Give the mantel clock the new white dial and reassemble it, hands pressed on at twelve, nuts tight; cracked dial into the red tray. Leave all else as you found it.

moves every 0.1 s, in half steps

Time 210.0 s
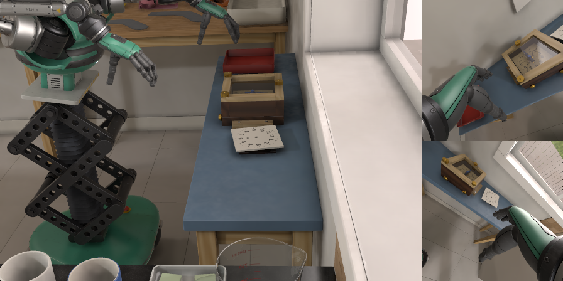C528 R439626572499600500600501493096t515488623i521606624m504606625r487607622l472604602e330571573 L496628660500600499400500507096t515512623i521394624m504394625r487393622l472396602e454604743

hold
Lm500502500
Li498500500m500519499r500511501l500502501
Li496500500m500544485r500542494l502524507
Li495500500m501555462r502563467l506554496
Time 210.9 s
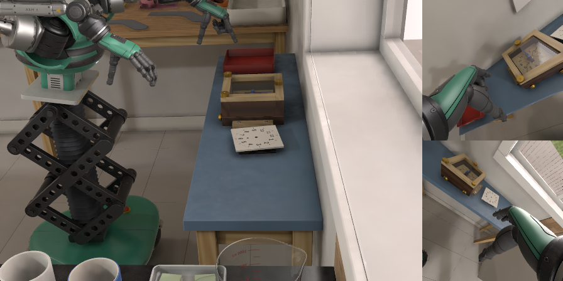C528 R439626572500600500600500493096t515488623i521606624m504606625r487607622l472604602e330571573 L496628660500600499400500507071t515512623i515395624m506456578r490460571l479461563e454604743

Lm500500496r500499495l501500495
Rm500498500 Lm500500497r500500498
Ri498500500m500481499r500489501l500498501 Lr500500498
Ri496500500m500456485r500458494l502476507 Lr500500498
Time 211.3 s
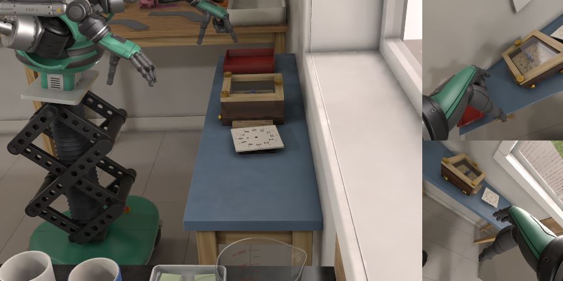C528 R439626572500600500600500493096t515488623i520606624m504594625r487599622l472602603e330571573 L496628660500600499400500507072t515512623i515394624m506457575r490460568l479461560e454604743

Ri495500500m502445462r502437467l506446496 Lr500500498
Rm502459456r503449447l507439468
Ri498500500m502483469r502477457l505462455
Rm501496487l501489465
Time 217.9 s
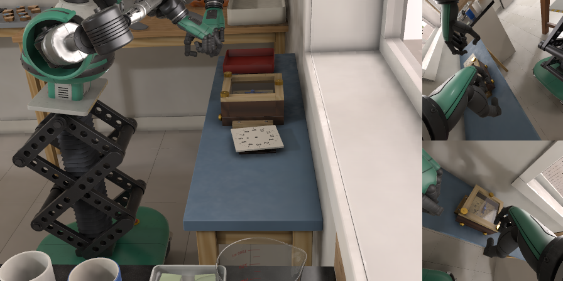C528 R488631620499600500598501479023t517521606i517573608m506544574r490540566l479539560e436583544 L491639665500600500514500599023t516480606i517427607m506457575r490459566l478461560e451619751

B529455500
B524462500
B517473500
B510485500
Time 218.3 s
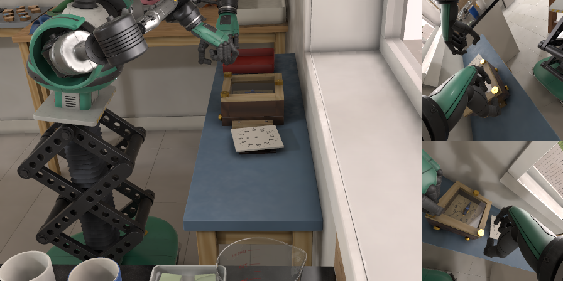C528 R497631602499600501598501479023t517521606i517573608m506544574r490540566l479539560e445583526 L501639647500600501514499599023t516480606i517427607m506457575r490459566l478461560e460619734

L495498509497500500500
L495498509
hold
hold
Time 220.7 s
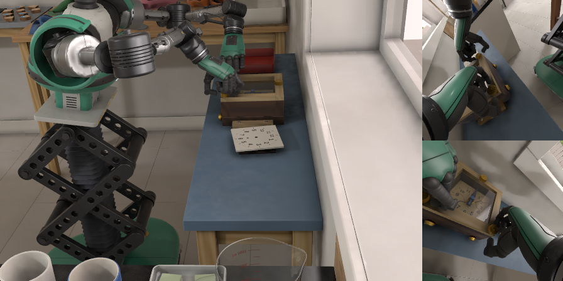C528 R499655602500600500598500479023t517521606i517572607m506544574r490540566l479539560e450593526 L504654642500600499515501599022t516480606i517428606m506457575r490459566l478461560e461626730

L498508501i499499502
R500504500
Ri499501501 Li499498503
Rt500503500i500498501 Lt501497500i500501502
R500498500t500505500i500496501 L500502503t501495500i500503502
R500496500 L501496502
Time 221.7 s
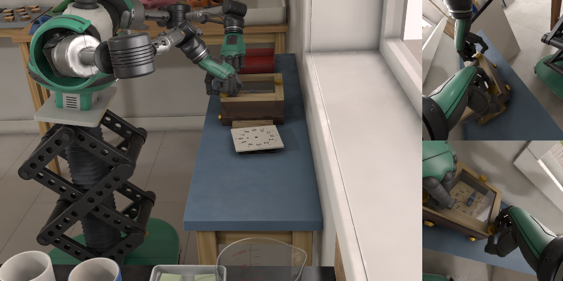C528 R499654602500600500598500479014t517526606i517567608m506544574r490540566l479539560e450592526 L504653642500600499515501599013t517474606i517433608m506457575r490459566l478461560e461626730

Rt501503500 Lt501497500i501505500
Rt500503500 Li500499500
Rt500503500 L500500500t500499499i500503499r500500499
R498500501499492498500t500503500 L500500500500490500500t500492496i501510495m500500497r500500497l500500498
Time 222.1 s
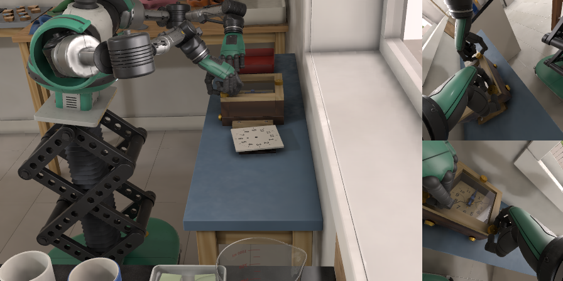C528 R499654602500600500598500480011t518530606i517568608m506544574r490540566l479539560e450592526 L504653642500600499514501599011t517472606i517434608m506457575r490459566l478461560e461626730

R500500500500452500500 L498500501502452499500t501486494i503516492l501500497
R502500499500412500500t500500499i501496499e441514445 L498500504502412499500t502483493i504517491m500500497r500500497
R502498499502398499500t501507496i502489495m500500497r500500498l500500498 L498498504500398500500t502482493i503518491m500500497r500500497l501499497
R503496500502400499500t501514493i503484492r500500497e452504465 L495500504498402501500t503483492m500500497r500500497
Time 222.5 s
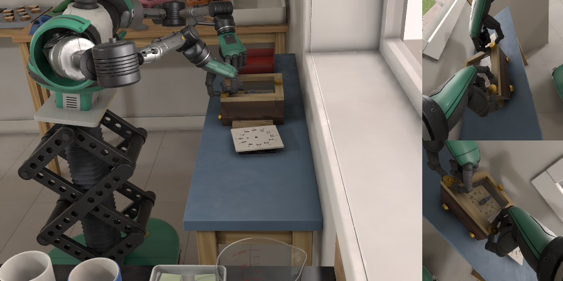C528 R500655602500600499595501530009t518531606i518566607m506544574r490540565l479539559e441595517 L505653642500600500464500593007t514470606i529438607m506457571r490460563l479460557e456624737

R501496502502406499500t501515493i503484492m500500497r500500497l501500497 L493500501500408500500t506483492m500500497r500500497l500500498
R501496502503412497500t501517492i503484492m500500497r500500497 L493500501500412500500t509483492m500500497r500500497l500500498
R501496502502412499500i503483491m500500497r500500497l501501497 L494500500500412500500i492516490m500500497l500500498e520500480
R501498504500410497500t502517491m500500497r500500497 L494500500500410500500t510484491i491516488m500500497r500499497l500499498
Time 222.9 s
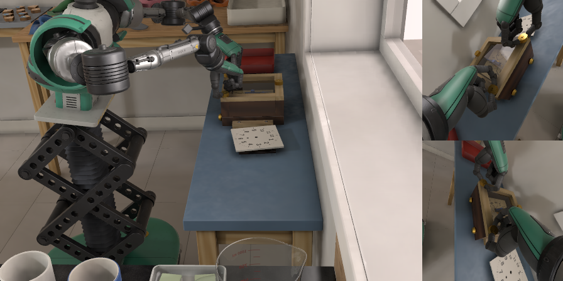C528 R500655602499600499557501582008t517532606i519565608m506544569r490540562l479539556e437597515 L504653643500600499415500552006t512468607i527438609m506456567r490460559l479460554e457623736

R501498504500408497500m500500497r500500497l500500498e534542519 L497502500502408499500
R500498506500404500500m500500497r500501497l500500498 L498504501502404499500t508484490i501519488m500499497l500499498
R498498507500394500500 L496504498501396502500e559494414
R498498507500388500500m500500497r500501498l500501498 L496502498500390503500r500499499e562454415
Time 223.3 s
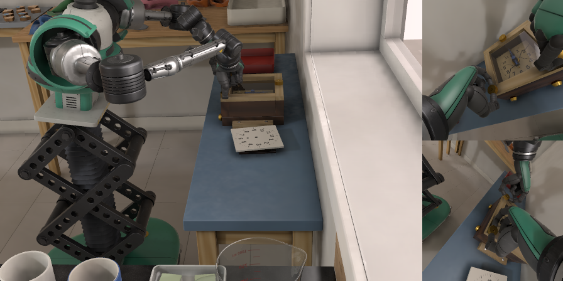C528 R500655602500600499491501600008t518531606i520565608m506544566r490541558l479540553e446604521 L503653643500600498401500485009t517469607i518435609m506456563r490459557l478459552e467624723

R495498507500392500500 L496502498501394502500e557402421
R495498507500404500500 L497502500503404500500i504518490e542378428
R495498507500436500500t502518491m500501499r499501499l500501499 L498500501503436500500r499499499e521410451
hold
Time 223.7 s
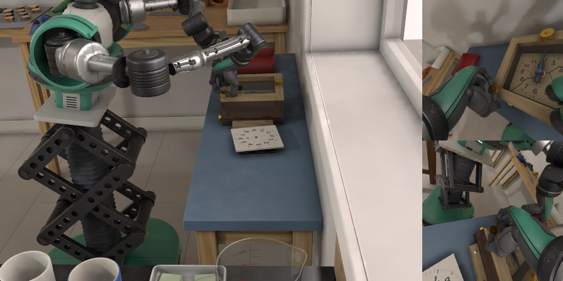C528 R500655603501600500433501574009t518530606i520564608m506544563r490541557l478541552e457605533 L502653643501600499430500428009t519470606i521436608m506455563r490458556l478459551e475605710

R495498504498494501500 L502500499500494500500i500519489
Rr500502499
hold
Rt502515493i501487492r500501500 Lt504486493i501516491
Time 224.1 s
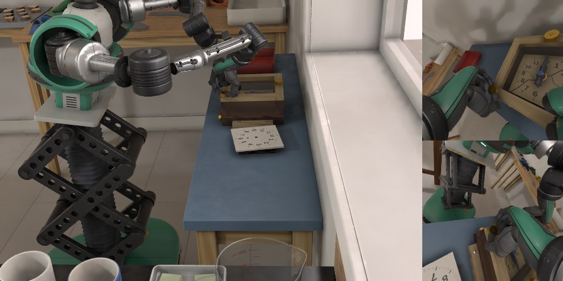C528 R500655603500600500431500572009t519531606i520564608m506545563r490543556l478542551e458606533 L503653642501600499432500426010t519470606i519436608m506455563r489457556l478458551e475604709

Rt501506498i500495498r500499500 Lt501494498i501506498e500492500
R495496504t500499500i500501500 L500498500t499500500i502500500
Rt500499500r500499500 Lt498501500i502499500e500484497
R497496503497504500500t499498500i500503500 L500498500501506502500t499502500i501498500e498476501
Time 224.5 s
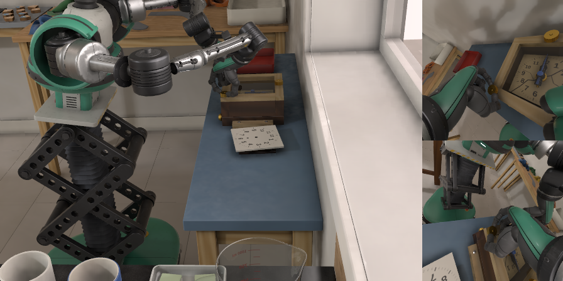C528 R500654603500600500431500572011t519529607i520564608m506545563r490542556l478542551e458606533 L503653642501600499432500427011t519471607i519434609m506455563r489457556l478458551e475602709

R498498501497542500500t499498500i500503500 L501498502500542500500t499503500i500498500e486466530
R502498499497584500500t499496500i500504500 L501498502498584501500t499505501i500496500
R500498497498608501500i500503500 L500498503500608500500t499504500e456486594
R499500496500614500500t500498499 L500500503500614500500t500502499m500501502r500501502l500500501
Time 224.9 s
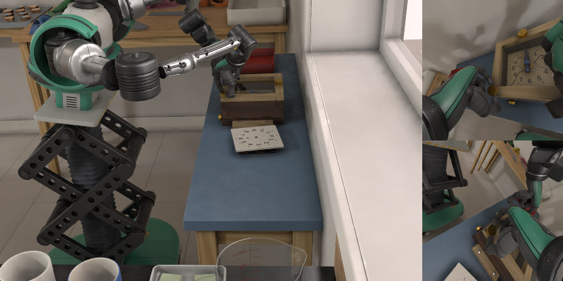C528 R501654603500600499474501596017t518525607i520569608m506545563r490542556l478542551e450605524 L503653642500600499405500468018t518476607i519431609m506455563r489457556l478458551e470597720

R499500496500608500500i499501500m500499505r500499502l500499501e435480445 L501498502500610500500t500500499i499500499m500501506r500501504
R499500496500600500500t499500499i498500499m500500506r500499506l501498505 L503498500499602498500t500499500m500501507l501502505e443510579
R497500497500594500500m500500506r500499505l500499504 L503498500499596498500i498500499m500500506
R497498500502590499500m500500506l500499503 L503498500497592500500m500500505r501502504l500501502
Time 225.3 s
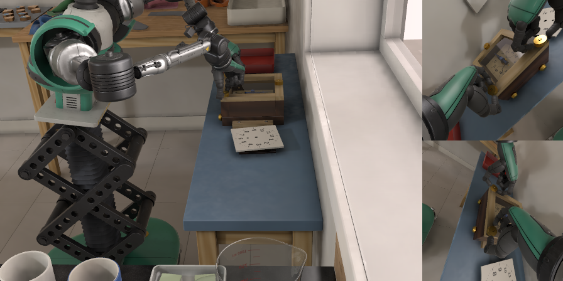C528 R500654602500600498546501589018t517524606i518569607m506544569r490541561l478540555e439600515 L503653642500600500409500541017t518476607i518431608m506457570r490458560l478460555e459599736

R497500500500586500500i499500500m500499505r500500502l500500502 L503500500497586500500i499500500l500500502
R499500498500558500500r500500502 L503498500496556498500t499500500m500500503r500502503
Rm500500502r500500502l501500502 Lr500500502
R502500499r500500502 L500500500500504500500r500500502l500500502
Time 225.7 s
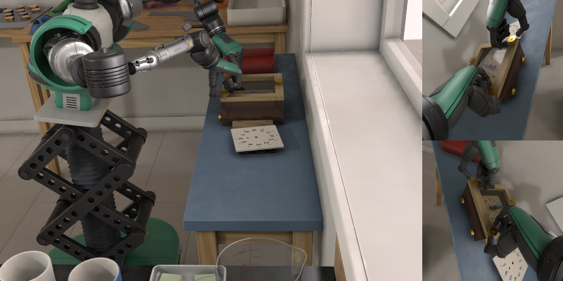C528 R500654602500600499578500563017t517524606i517569607m506544574r490541563l478540557e437598514 L504653642501600499433501574017t517476607i517431608m506457574r490461564l478460557e455601740

R500500500500500500500r500500502l500500502 L500500500
Rr500500502 L500500500500500500500r500499502
L501500502l501501501
R494500508l501499501 L508500509e495496504
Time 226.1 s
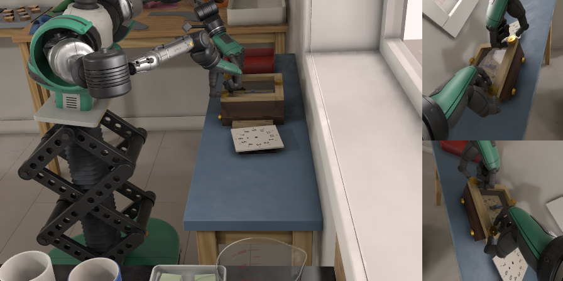C528 R500654602500600499578500563017t517524606i517569607m506544574r490541565l478540559e437598514 L504653642501600499433501574017t517476607i517431608m506457574r490460566l478461559e455601740

R489500517 L517502514e495496504
R499500530 L528500502e509498489
R515500534 L532500486e524496475
R517500504 L506500482
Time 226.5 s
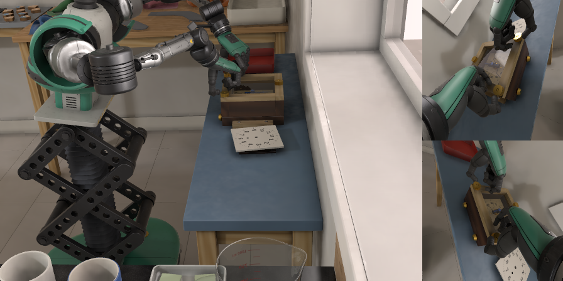C528 R500654608500600499578500563017t517524606i517569607m506544574r490541566l479539560e441597518 L509653643500600499433501574017t517476607i517431608m506457574r490460566l479461559e457600738

R510500468e479500484 L471500490
R519498461e481498487 L461498475
R537498466t495501500 L470498458t504500500
R514500457t492503499 L467500486
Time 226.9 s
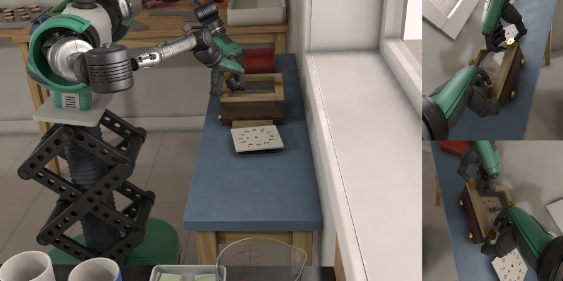C528 R503654603500600498578501563021t523520608i517569607m506544574r490541566l479539560e439597516 L503653639501600499433501574018t516477608i517431608m506457574r490460566l479461559e458600737

R475502448t491505498 L459504535501500502500t503498498
R462502482 L483502545t500499499
R475496529t501500500 L517498527
R474498537 L533498530
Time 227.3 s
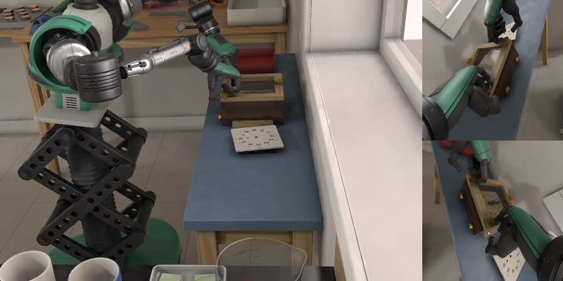C528 R499654598501600499578500562018t515525606i516573609m506544574r490541566l479539560e434599512 L500653643501600499434501575018t518475606i518428608m506457574r490460566l479461559e454601742

R462502532 L530500545i499503499
R491500539i501493498e525488518 L534500513i499505499
R533498548i501491498 L544500466i500505499
R543498517i500497499 L521498454
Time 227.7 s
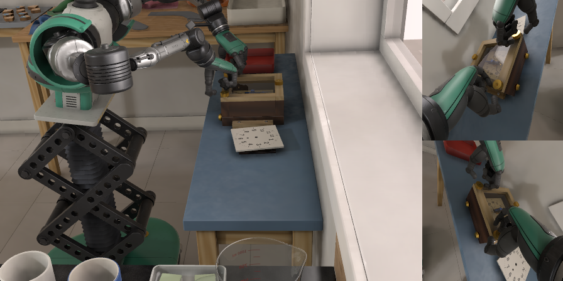C528 R499654607501600499578500563017t517524606i517569607m506544574r490541566l479539560e440596517 L508653645500600499433501574016t517475606i517431608m506457574r490460566l479461559e456601740

R524504472i500501500 L480502473i500499500
R523500462 L466500471
R536500468 L471498459e519488479
R512502458t493503499 L466500487t504499500
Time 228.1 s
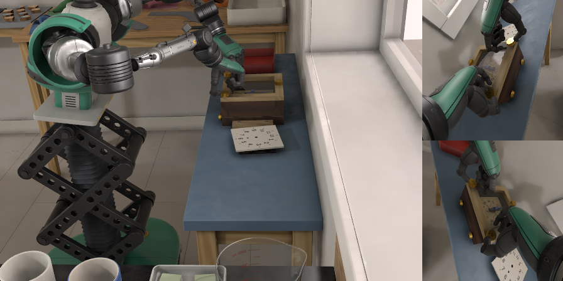C528 R503654603500600498578501563022t524520609i517569607m506544574r490541566l479539560e439597516 L503653639501600499433501574018t516477607i517431607m506457574r490460566l479461559e458600737

R475504445t491506497 L459502532
R463502481 L485504544t500499500
R475496529t500501500 L520498527t499500500
R474498540e519486513 L534498531
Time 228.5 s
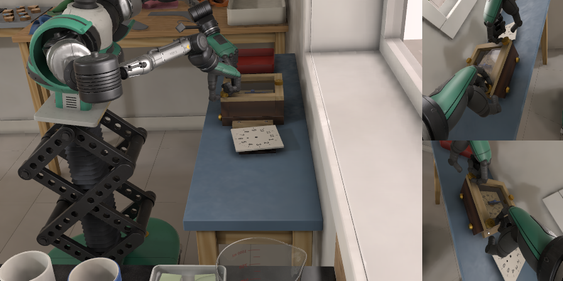C528 R499654598501600499578500562018t515526606i516573609m506544574r490541566l479539560e434599512 L500653643501600499434501575018t517475606i518428608m506457574r490460566l479461559e454600741

R462502532t502499501i501496499e504488505 L530500545i499503499
R491502536t501499500i501493499e524490516 L534500513i500505499
R534500547i501492498e555496535 L543500464i500505499
R543498517i500497499e535498523 L520498452i500501500
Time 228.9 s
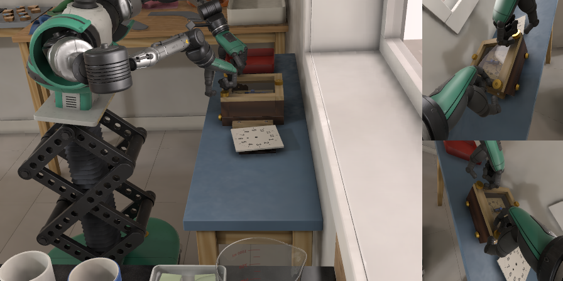C528 R498654607501600499578500563017t517524606i517568608m506544574r490541566l479539560e440597517 L508653645500600499433501574016t517476606i517432607m506457574r490460566l479461559e456601740

R525500474i500501500 L483500473
R523498462 L465498474i500499500
R536498468t494500500 L468498459t504499500
R512500456 L466500487
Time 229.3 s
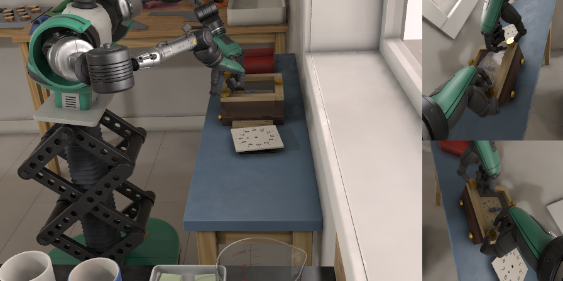C528 R503654603500600498578501563022t525520609i517569608m506544574r490541566l479539560e440597516 L503653639501600499433501574018t516477607i517431607m506457574r490460566l479461559e458600737

R477504444t491505497 L460502533t503498499e457498542
R463504481t495503498 L485502544t500500499
R475496529t499501500 L519498526
R472498539t501500500 L533500530t499500500
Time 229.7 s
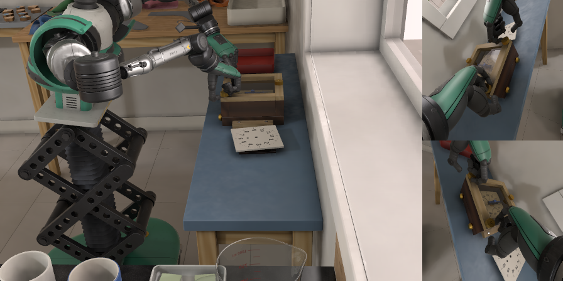C528 R499654598501600499578500562019t515525606i516573609m506544574r490541566l479539560e434599512 L500653642501600499434501575017t518475606i518429608m506457574r490460566l479461559e454600741

R462502532 L531500547
R491500539t501500500i501493498e525486518 L533500514i499504499
R533498548i501492497 L543500464i500505499
R543498517i500497499 L520500452i500501500
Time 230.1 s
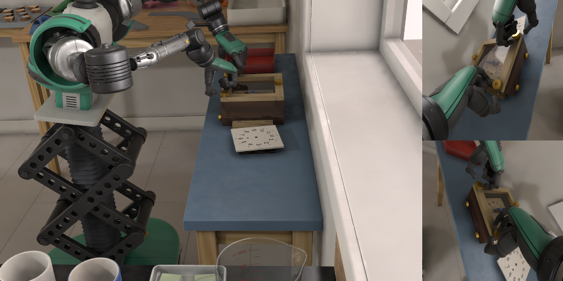C528 R499654607501600499578500563017t517525606i517569607m506544574r490541566l479539560e440596517 L507653645500600499433501574016t517475606i517431607m506457574r490460566l479461559e456600740

R524504472i500500501 L481502474
R523500462i500501501 L465498474
R537498469 L472496461e519490479
R512500458 L468498487t503499500
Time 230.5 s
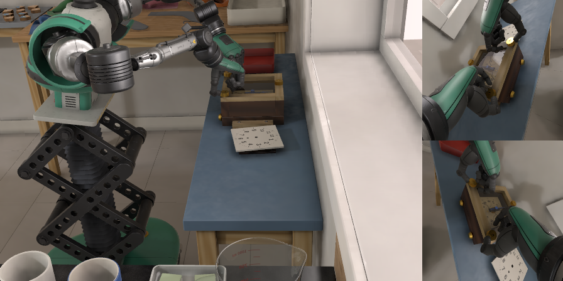C528 R503654603500600498578501563021t525520609i517569608m506544574r490541566l479539560e440597516 L503653639501600499433501574017t516476607i517431607m506457574r490460566l479461559e458600737

R475504445t491505497 L460502533
R463504481t495503498 L485502544
R475496529t499501500 L517498527
R474498537e516490510 L533498530t499500500
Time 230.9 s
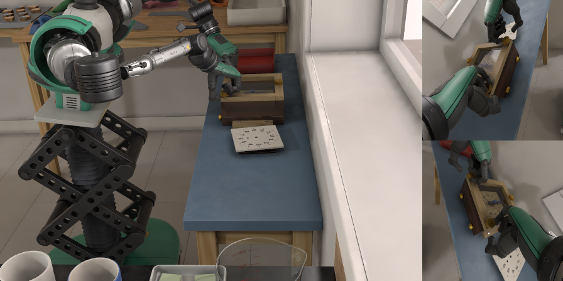C528 R499654598501600499578500562018t515525606i516573609m506544574r490541566l479539560e434599512 L500653643501600499434501575017t518475607i517429608m506457574r490460566l479461559e454600742

R460502531t502499500e503492503 L529500544
R490500537i501494498e524490516 L533500514
R533498548i501492498 L543500464i500504499
R543500517i500497499 L520500452i500501500
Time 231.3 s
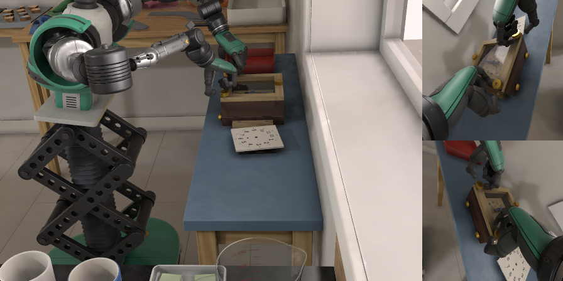C528 R498654607501600499578500563017t517524606i517569607m506544574r490541566l479539560e440597517 L508653645500600499433501574016t517475607i517431607m506457574r490460566l479461559e456600740

R527502473i500501500 L481502474
R523498462 L465498474i500499500
R537498472t494501500 L473496458t503500500e520490478
R524500475 L484498474e509490489
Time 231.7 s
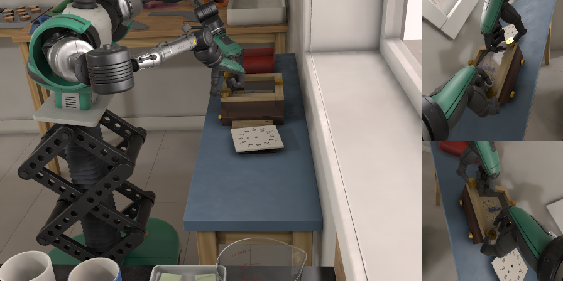C528 R503654603500600499578501563022t524520608i517569607m506544574r490541566l479539560e440598516 L503653638501600499433501574018t516477607i517431607m506457574r490460566l479461559e459600737

R498502476t491506497 L492504512t502498499
R481502495t494505497 L501504533
R474498516t499501499 L509498532t499500500
R482496515t501500501 L507498518t499500500
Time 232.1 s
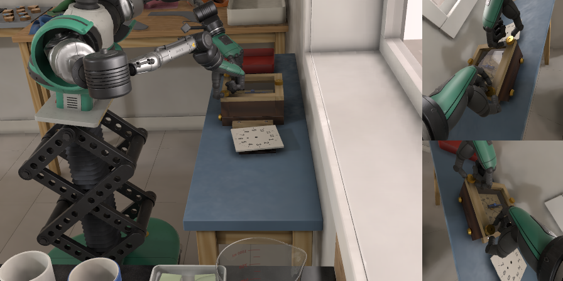C528 R501654601500600499578500563016t515526605i517570607m506544574r490541566l479539560e437598514 L503653642500600499433501574016t518475606i517431607m506457574r490460566l479461559e456600740

Rt502499501 L504498505
hold
R502502499 L502500499
R500500503
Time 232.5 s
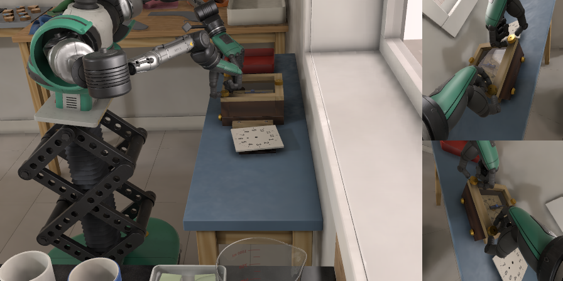C528 R500654602500600499578500563017t517525606i517570607m506544574r490541566l479539560e437598514 L504653642500600500433501574016t517475606i517431607m506457574r490460566l479461559e455600740

R492500509 L506500508
R487500519 L519500513
R499500530e524488519 L530500501
R517500533 L534500485
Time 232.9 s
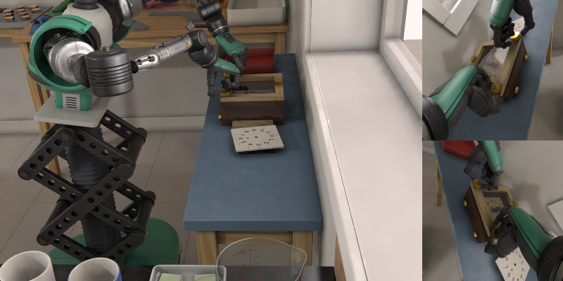C528 R499654606500600499578500563017t517525606i517570607m506544574r490541566l479539560e440597516 L507653644500600499433501574016t517475606i517431607m506457574r490460566l479461559e456600740

R518500503 L507500484
R510500468 L471500490
R519498461 L462498477
R537498466t494500500 L473498458t503501500
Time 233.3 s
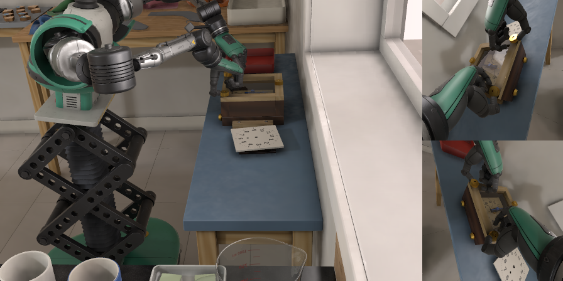C528 R502654604500600499578501563019t523522607i517570607m506544574r490541566l479539560e439597516 L505653641500600499433501574017t515476607i517431607m506457574r490460566l479461559e457600738

R514500457 L467500486e495492504
R476502447t491505497 L460502533t502499499
R462502482t497503498 L483500545t500499500
R473496527t501501500 L517496527
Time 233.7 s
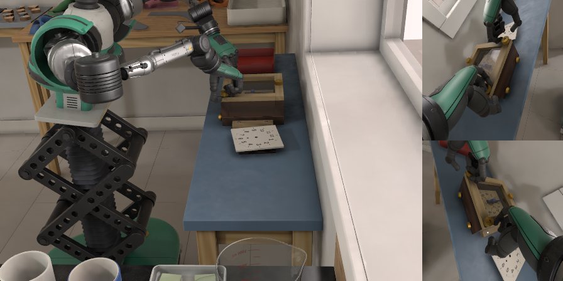C528 R500654596500600499578500562017t515525606i517570607m506544574r490541566l479539560e432599512 L499653643500600499433501574018t518476606i517429608m506457574r490460566l479461559e453600742

R474498537 L533498530
R462502532i501496499 L529502544i499504500
R491502539i501493499e527486519 L533500511i500505499
R534498547i501492498 L544498463i500505500
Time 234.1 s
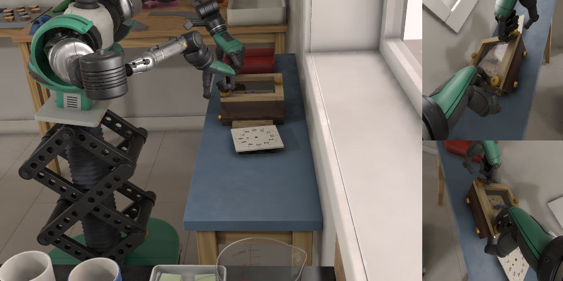C528 R496654604500600499578501563018t517525606i517571608m506544574r490541566l479539560e437598514 L505653648500600499433501574016t517475607i517431608m506457574r490460566l479461559e452600743

R543498517i500497499 L521500454i500501500
R524504472i500501500 L481504474
R523500462 L465500474i500499500
R538498468t494499500 L471498459
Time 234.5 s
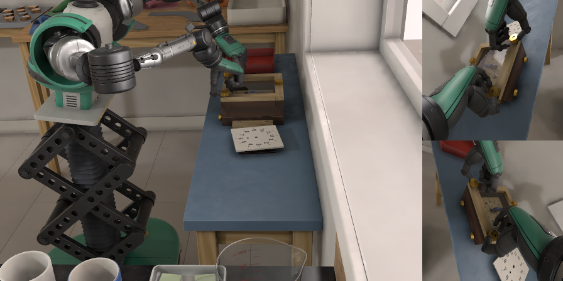C528 R502654604500600499578501563019t523522607i517569607m506544574r490541566l479539560e439597516 L505653641500600500433500574017t515476607i517432608m506457574r490460566l479461559e457600738

R512500458t493502499 L467498486i500499500
R474502447t491505497 L460502533t502499499
R462504482t497503498 L485502544t500500499
R475496529t501501500 L517498527e491494508
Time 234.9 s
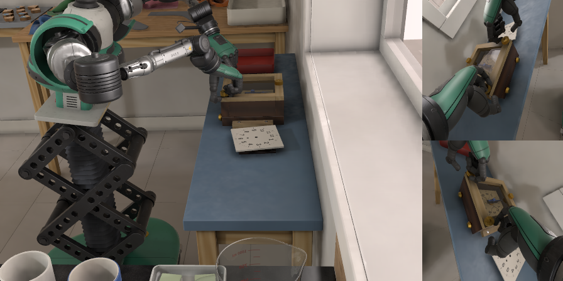C528 R500655596501600499578500562017t515525606i517569608m506544574r490541566l479539560e432599511 L499653642501600499433501574017t518475606i517430608m506457574r490460566l479461559e453600742

R475498539e519492510 L533500530t499500500
R463502531e504488505 L529500544
R491500536i501493498e523492515 L534500513i500505499
R533496548e555488538 L544498466
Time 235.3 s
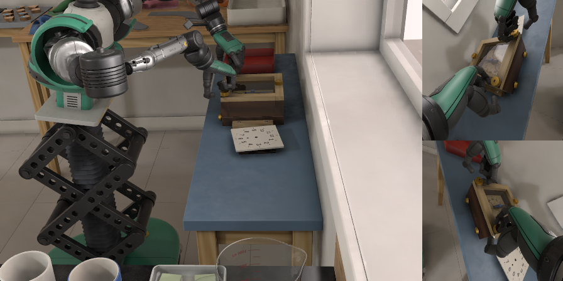C528 R496654604501600499578500563018t517525607i517571608m506544574r490541566l479539560e436597514 L506653647501600499433501574017t517475606i517430608m506457574r490460566l479461559e452599742

R540504516 L518506456i500501500
R527498473i500500501 L484498474
R523498462i500501501 L467498473i500499500
R537498469t495501500 L471498459t502500500
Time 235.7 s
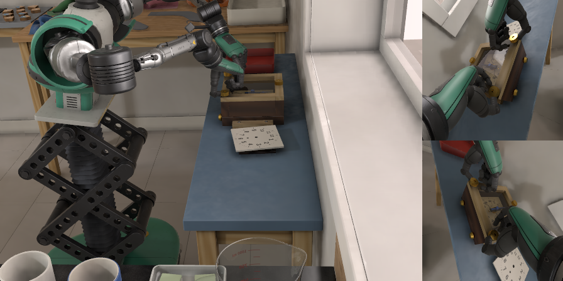C528 R502654604500600499578501563020t522522608i517569608m506544574r490541566l479539560e439597516 L505653641500600500433500574017t514476607i517431608m506457574r490460566l479461559e457599738

R512500461t493503499 L467498486t503499500
R473502449t493505497 L460502533t502498499
R460502484 L483502545
R473496527t501500500 L517498527t500499500
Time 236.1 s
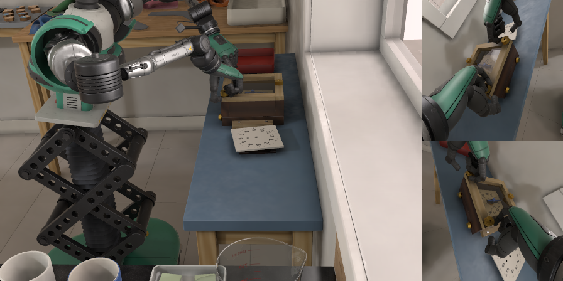C528 R500655597500600499578500562017t515525606i517569608m506544574r490541566l479539560e433599511 L499653643501600499433501574017t518475606i517429608m506457574r490460566l479461559e453600742

R474498537e516488510 L533500530t499500500
R460502531i501497498 L530502542i499504499
R491500536i501494498 L533500511e508494491
R536498546i501493498 L544498463i500504499e547490456
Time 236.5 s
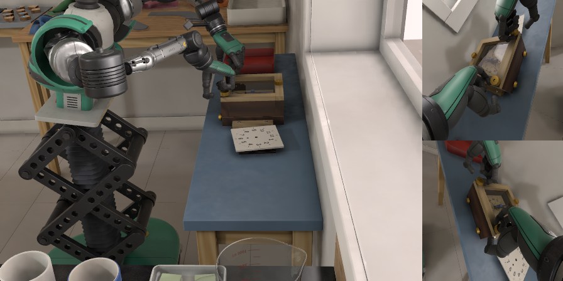C528 R496654604500600499578500563018t517524607i517570608m506544574r490541566l479539560e436597514 L505653648500600499433501574016t517475606i517431607m506457574r490460566l479461559e452600743

R544500515i500498500 L521498454i500501500e539490462
R524504472 L481504474i500499500
R523498462i500501500 L465498474
R536496475 L474498459t502500500
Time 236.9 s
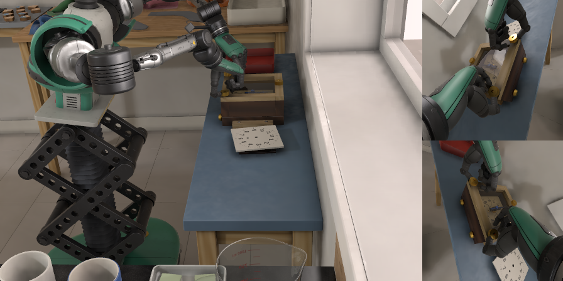C528 R502654603500600499578501563020t520521608i517568608m506544574r490541566l479539560e439597516 L504653641500600500433500574018t515477607i517431607m506457574r490460566l479461559e457599738

R521500482t496504498 L486498477t503499499
R492504484t498505497 L492502515t501499499
R472502498t500502498 L497500534500500500500
R470494514t501500500 L506498529
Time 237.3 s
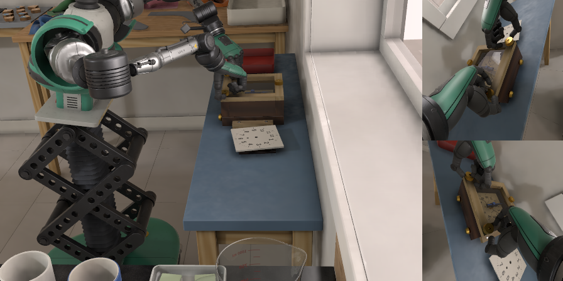C528 R503655600500600499578500563016t516526606i517569607m506544574r490541566l479539560e437598514 L503654640500600500433501574017t518476606i517431607m506457574r490460566l479461559e456599739

R483496514t501499501 L507498515t499500500
L505500503
R502502499
hold
